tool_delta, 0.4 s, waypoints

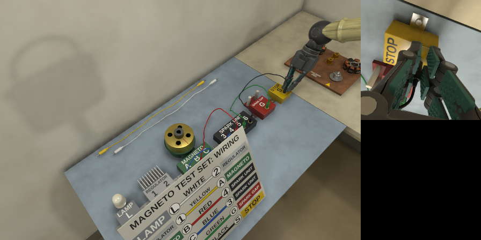R 412 782 732, -31 92 -25, 68 3 -73, 11. Camera 1626, -5 81 59, 100 7 0

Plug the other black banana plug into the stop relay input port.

R504502512500501500489
